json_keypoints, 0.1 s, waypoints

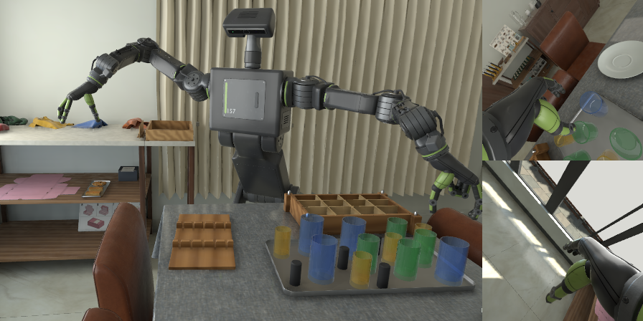R 355 -524 1008, 0 0 -100, 78 -63 0, 96, tips 15 -12 123, 21 106 124, 4 106 125, -13 107 122, -28 104 102. L 452 674 909, -1 -1 -100, 12 -99 1, 70, tips 15 -4 124, 24 -90 125, 6 -89 125, -10 -40 66, -21 -39 60. Base. Camera 1437 520 1219, -91 -35 -24, -37 93 4
{"right": {"points": [355.1, -523.5, 1128.1, 310.1, -487.5, 1008.0, 400.6, -560.0, 1008.3], "thumb": [15.0, -12.0, 123.1], "index": [21.1, 105.7, 124.2], "middle": [4.0, 106.3, 125.3], "ring": [-12.5, 106.7, 121.6], "little": [-28.1, 104.4, 102.2]}, "left": {"points": [452.7, 676.0, 1029.0, 457.0, 629.5, 909.6, 446.2, 719.2, 908.4], "thumb": [15.0, -4.1, 124.5], "index": [23.6, -89.6, 125.4], "middle": [6.0, -89.2, 125.2], "ring": [-9.6, -40.0, 66.1], "little": [-21.1, -39.1, 59.5]}, "base": [0.0, 0.0, 0.000]}

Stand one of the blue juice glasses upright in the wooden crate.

{"right": {"points": [354.9, -523.8, 1127.8, 309.9, -487.3, 1007.8, 400.3, -560.0, 1007.8], "thumb": [14.9, -12.0, 123.1]}, "left": {"points": [475.3, 678.7, 1021.4, 478.6, 633.3, 901.4, 471.4, 723.6, 901.3], "thumb": [15.1, -3.9, 124.4], "index": [23.4, -89.8, 125.1], "middle": [5.9, -88.6, 125.1], "ring": [-9.7, -40.1, 65.3], "little": [-20.8, -39.2, 58.9]}, "base": [0.1, 0.2, 0.000]}
